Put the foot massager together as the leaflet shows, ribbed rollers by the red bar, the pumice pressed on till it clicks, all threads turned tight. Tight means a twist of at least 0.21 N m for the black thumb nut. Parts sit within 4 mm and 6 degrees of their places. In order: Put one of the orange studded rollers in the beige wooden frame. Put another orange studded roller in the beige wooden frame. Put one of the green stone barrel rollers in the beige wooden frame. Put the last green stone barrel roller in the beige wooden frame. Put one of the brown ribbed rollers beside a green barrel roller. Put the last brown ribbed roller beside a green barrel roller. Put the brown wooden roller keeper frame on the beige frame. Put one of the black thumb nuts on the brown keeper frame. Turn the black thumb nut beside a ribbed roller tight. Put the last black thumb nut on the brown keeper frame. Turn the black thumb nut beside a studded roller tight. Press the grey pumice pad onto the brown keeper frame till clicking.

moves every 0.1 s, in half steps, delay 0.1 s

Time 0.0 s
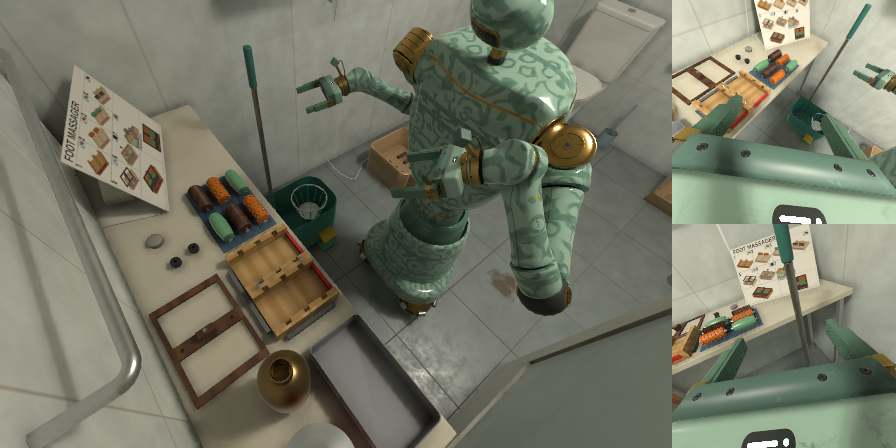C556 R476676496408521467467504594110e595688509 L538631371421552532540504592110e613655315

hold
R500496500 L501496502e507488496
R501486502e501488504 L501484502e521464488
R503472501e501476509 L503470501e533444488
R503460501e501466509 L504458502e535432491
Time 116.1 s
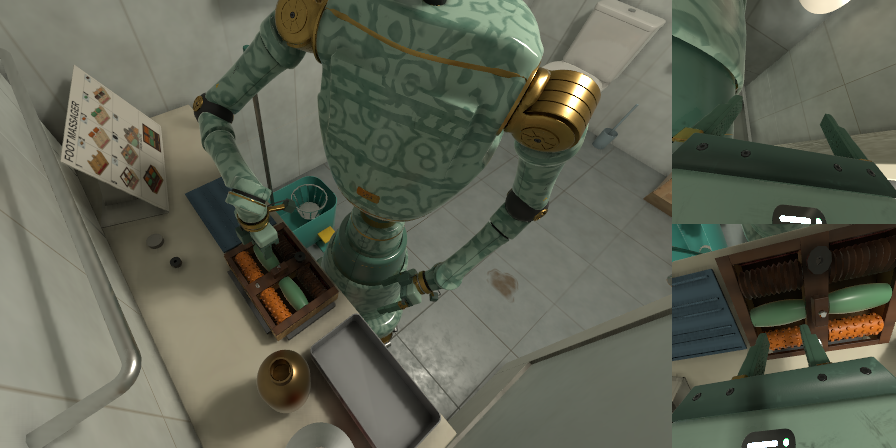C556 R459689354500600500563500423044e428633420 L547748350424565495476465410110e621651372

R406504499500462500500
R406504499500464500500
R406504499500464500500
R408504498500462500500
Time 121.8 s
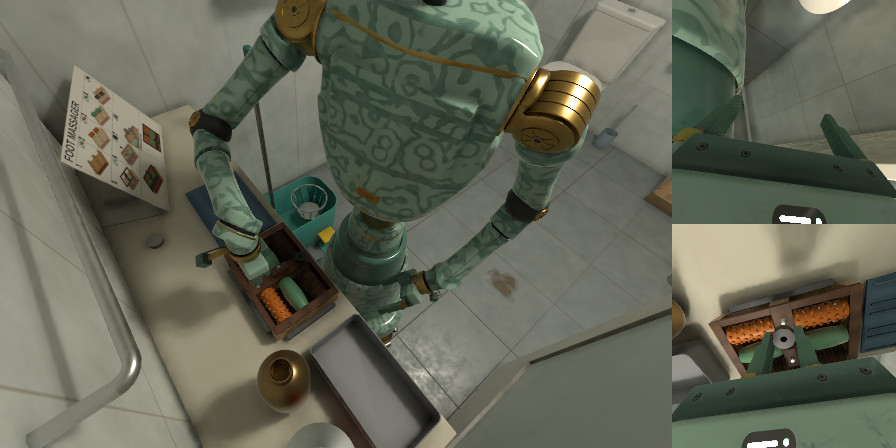C556 R457688334500600500437500577029e431632402 L547748350424565495476465410110e622651372

R501498502500496500500
R501498502
hold
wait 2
R503520501
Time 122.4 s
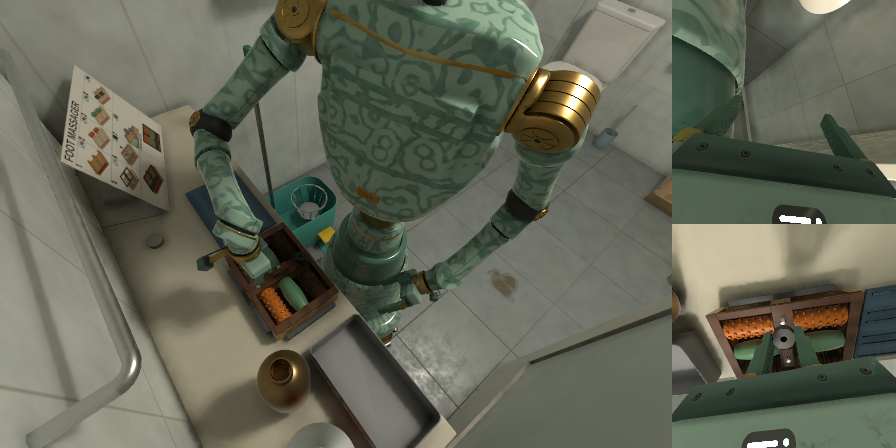C556 R457687334500600500433500574029e431632402 L547748350424565495476465410110e622651372

R504540499
R504544499
R500536500
R498526501
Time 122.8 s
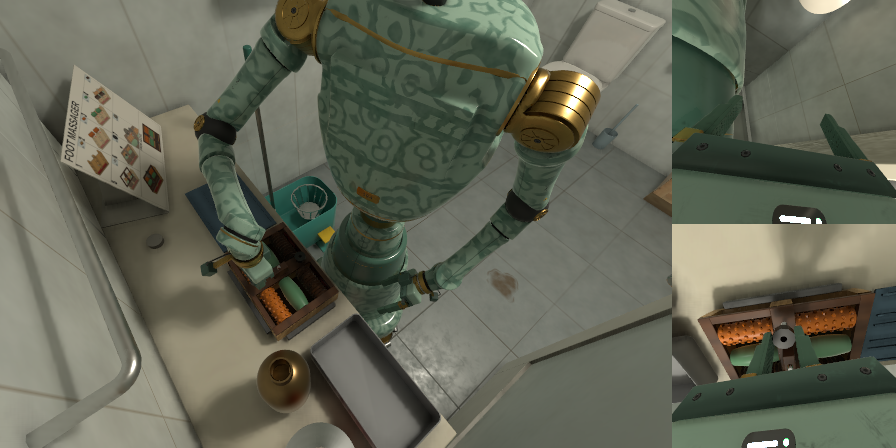C556 R458694334500600500433500575029e434634402 L547748350424565495476465410110e622652372

R500522500500506500500
R502512499500542500500
R500506500500580500500
R500506500500602500500e515514505
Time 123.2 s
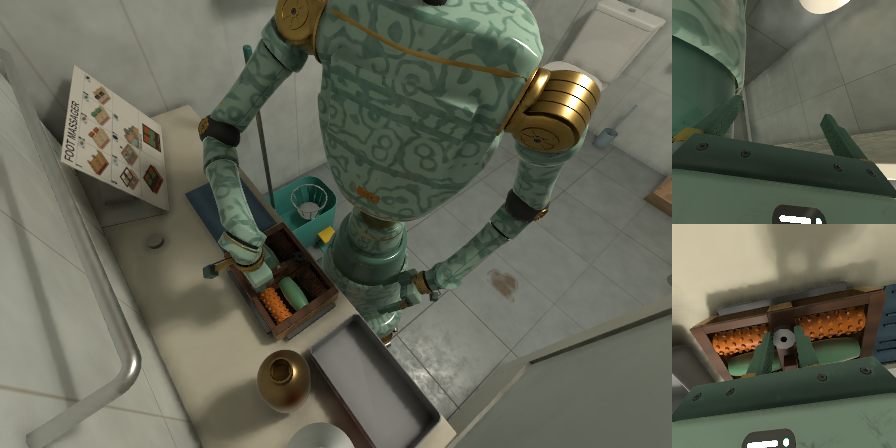C556 R458698334500600500443500582029e435636402 L547748350424565495476464410110e622651372

R500506500500606500500
R500506500500604500500
R500504500500604500500
R500504500498606501500
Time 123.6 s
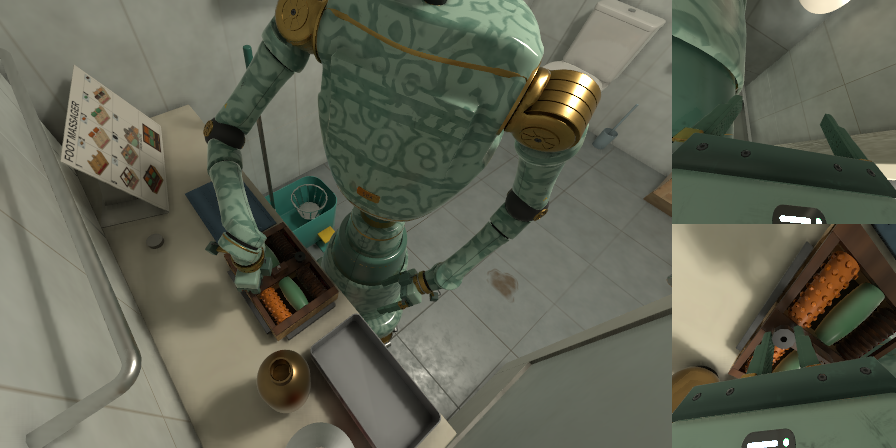C556 R458698334500600500504500600029e437638403 L547748350424565495476464410110e621651372

R500504500498606501500
R500504500500606500500
R500504500500606500500e518516505
R500504500500606500500
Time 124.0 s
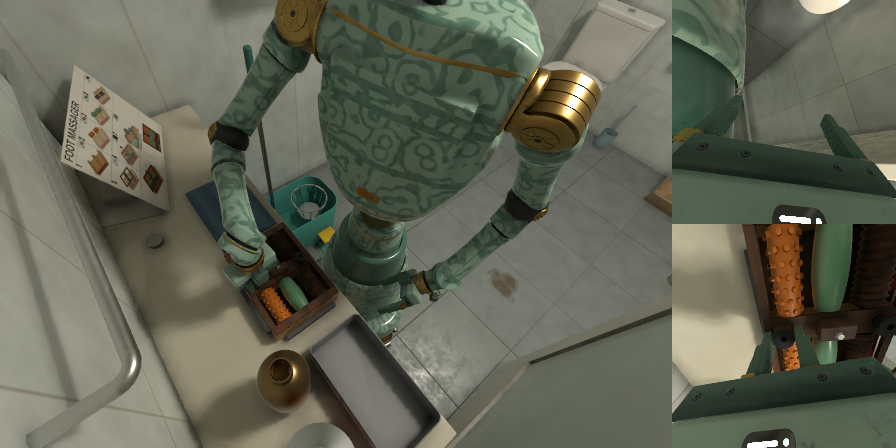C556 R458698334500600500578500562029e440640404 L547748350424565495476465410110e621651372

R500504500498606501500
R500504500498606501500
R500504500500608500500
R500504500500606500500
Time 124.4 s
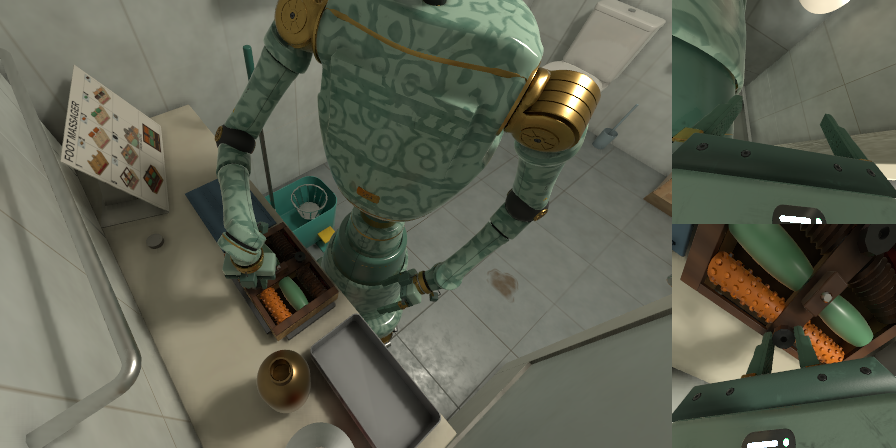C556 R457698334500600500600500490029e443643404 L547748350424565495476464410110e622651372

R501504502498604501500
R501502502498604501500
R501502502500606500500
R501502502500606500500e531518504
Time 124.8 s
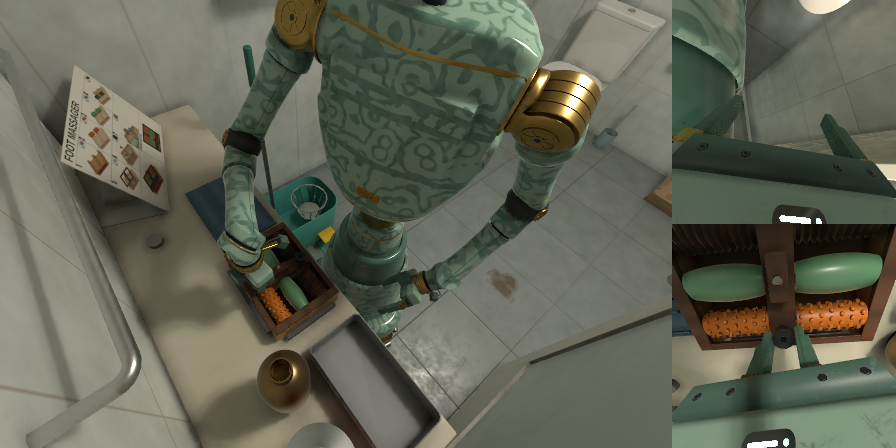C556 R457698334500600500572500430029e447646405 L547748350424565495476465410110e622651372

R501502502500606500500
R503502501500606500500
R503502501498600501500
R503502501498564501500
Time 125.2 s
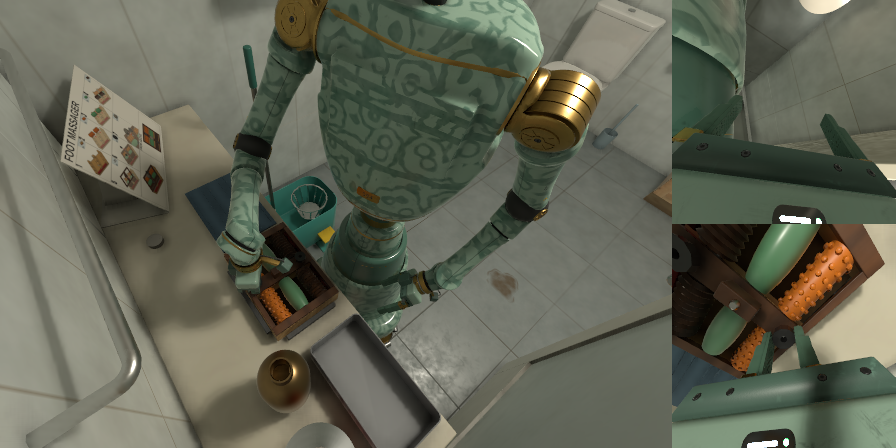C556 R457699334500600500494500400029e453649406 L547748350424565495476465410110e621651372

hold
R502502499
hold
R502502499499500498510
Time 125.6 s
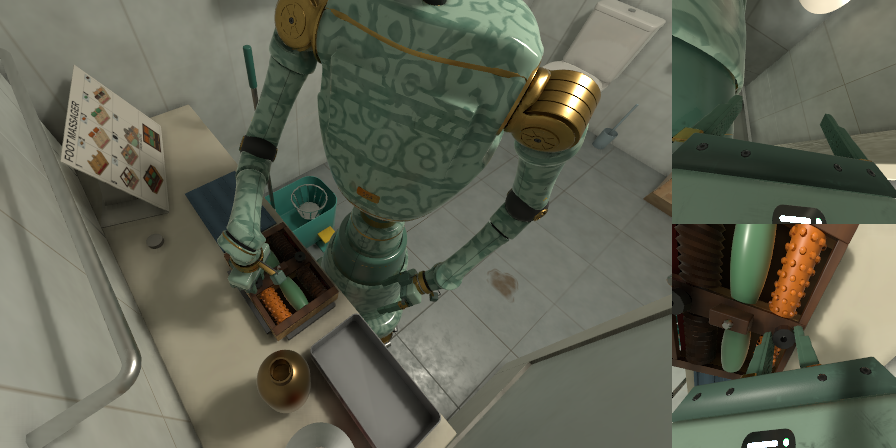C556 R457699334500600500467500406029e455650406 L547748350424565495476464410110e621651372

R502502499499500498507
hold
hold
R500498500500494500500
